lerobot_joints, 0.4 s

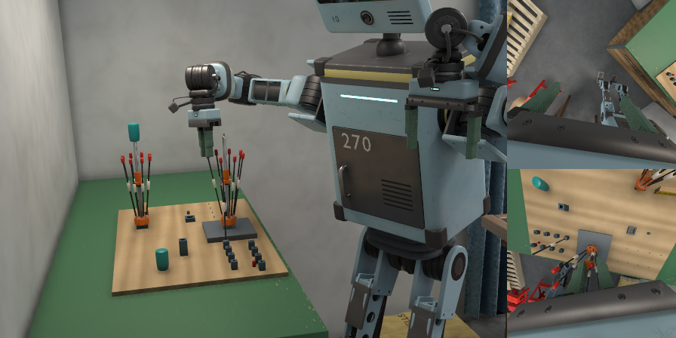R joints 129 96 -104 128 -79 96 -138, 293 -422 248, 6 13 -99, -14 -98 -14, 19. L joints 130 69 -86 120 116 -111 56, 322 333 377, 0 0 -100, 0 -100 0, 110. Torso joints 506. Base. Camera 1262 924 625, -62 -74 -25, -76 65 -4
{"right_j1.pos": 128.8, "right_j2.pos": 95.9, "right_j3.pos": -103.8, "right_j4.pos": 127.7, "right_j5.pos": -79.1, "right_j6.pos": 96.0, "right_j7.pos": -138.3, "right_grip.pos": 18, "left_j1.pos": 129.5, "left_j2.pos": 69.0, "left_j3.pos": -86.1, "left_j4.pos": 119.7, "left_j5.pos": 115.8, "left_j6.pos": -111.1, "left_j7.pos": 56.0, "left_grip.pos": 100, "t1.pos": 506.5, "forward.pos": 0.0, "left.pos": 0.0, "turn_left.pos": 0.0}

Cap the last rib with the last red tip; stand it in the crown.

{"right_j1.pos": 129.5, "right_j2.pos": 90.8, "right_j3.pos": -100.7, "right_j4.pos": 126.9, "right_j5.pos": -75.5, "right_j6.pos": 98.1, "right_j7.pos": -137.7, "right_grip.pos": 18, "left_j1.pos": 129.5, "left_j2.pos": 69.0, "left_j3.pos": -86.1, "left_j4.pos": 119.6, "left_j5.pos": 115.7, "left_j6.pos": -111.0, "left_j7.pos": 55.8, "left_grip.pos": 100, "t1.pos": 506.5, "forward.pos": -0.1, "left.pos": 0.0, "turn_left.pos": 0.0}
